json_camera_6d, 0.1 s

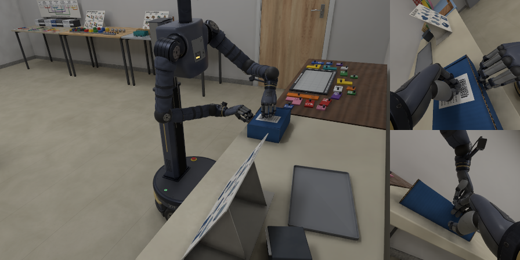R 301 -59 1643, 75 65 -9, 46 -61 -65, 18, tips 15 30 124, 21 63 125, 4 63 125, -13 64 122, -28 66 109. L 369 -78 1576, 6 88 48, 31 -47 82, 0, tips 14 -43 123, 22 -51 126, 4 -52 125, -12 -51 121, -28 -53 109. Base. Camera 1543, -6 -88 -48
{"right": {"position": [0.301, -0.059, 1.643], "rotation": [0.476, -0.447, 0.757, 0.456, -0.611, -0.647], "gripper": 0.018, "thumb": [0.015, 0.030, 0.124], "index": [0.021, 0.063, 0.125], "middle": [0.004, 0.063, 0.125], "ring": [-0.013, 0.064, 0.122], "little": [-0.028, 0.066, 0.109]}, "left": {"position": [0.369, -0.078, 1.576], "rotation": [-0.947, -0.100, 0.304, 0.314, -0.473, 0.823], "gripper": 0.000, "thumb": [0.014, -0.043, 0.123], "index": [0.022, -0.051, 0.126], "middle": [0.004, -0.052, 0.125], "ring": [-0.012, -0.051, 0.121], "little": [-0.028, -0.053, 0.109]}, "base": [0.000, 0.000, 0.000]}

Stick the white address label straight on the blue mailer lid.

{"right": {"position": [0.301, -0.059, 1.643], "rotation": [0.476, -0.447, 0.757, 0.456, -0.611, -0.647], "gripper": 0.018, "thumb": [0.015, 0.030, 0.124], "index": [0.021, 0.064, 0.125], "middle": [0.004, 0.063, 0.125], "ring": [-0.013, 0.063, 0.122], "little": [-0.028, 0.066, 0.109]}, "left": {"position": [0.355, -0.080, 1.583], "rotation": [-0.947, -0.104, 0.303, 0.315, -0.475, 0.822], "gripper": 0.000, "thumb": [0.015, -0.045, 0.122], "index": [0.022, -0.050, 0.125], "middle": [0.004, -0.051, 0.125], "ring": [-0.012, -0.051, 0.121], "little": [-0.028, -0.053, 0.109]}, "base": [0.000, 0.000, 0.000]}
